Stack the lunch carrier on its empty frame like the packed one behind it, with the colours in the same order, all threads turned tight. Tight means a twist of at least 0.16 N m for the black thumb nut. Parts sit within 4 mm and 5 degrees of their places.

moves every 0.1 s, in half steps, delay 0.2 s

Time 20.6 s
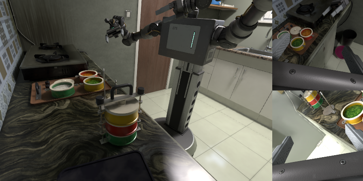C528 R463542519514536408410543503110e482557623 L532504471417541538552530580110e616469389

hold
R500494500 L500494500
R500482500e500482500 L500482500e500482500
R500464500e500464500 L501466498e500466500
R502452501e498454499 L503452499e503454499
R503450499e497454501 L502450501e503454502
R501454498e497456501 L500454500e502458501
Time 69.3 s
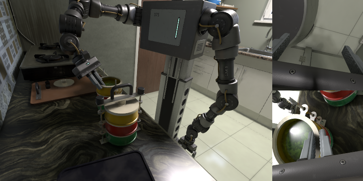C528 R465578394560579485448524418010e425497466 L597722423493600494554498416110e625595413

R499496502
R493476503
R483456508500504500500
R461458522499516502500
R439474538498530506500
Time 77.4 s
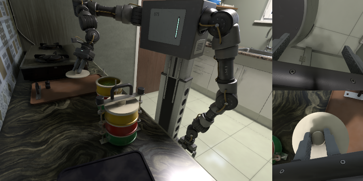C528 R423575434469578445413500549027e409496519 L597722423493600494554498416110e625595414

R578438444500486500500
R584446443500486500500e543430403
R589460442500486500500e548440402
R595474443502486501500e552454400
R596490446500486500500e556470401
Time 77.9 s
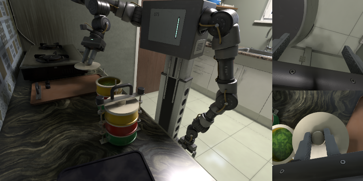C528 R443558419476578442407500538027e416477494 L597722423493600494554498416110e625595413

R591502453500486500500
R573508462500490500500
R553510475500494500500
R527506489
R508502498498498499500
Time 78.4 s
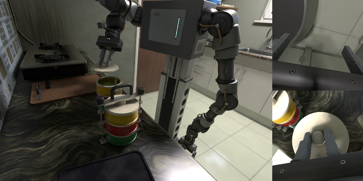C528 R467556406482578440404499527027e430470469 L597722423493600494554498416110e625595413

hold
hold
hold
hold
R500512500502500501500
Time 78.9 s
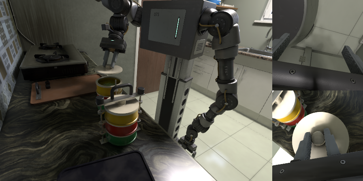C528 R470557404484578439403500525027e432470465 L597722423493600494554498416110e625595413

R500522500
R500526500
R500520500503500499500
R500512500
hold
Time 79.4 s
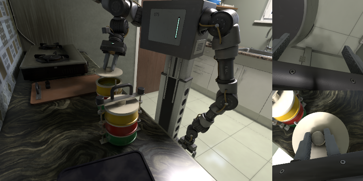C528 R470560404484578440403499525027e432473463 L597722423493600494554498416110e625595413

hold
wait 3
R499498502
hold
hold
hold
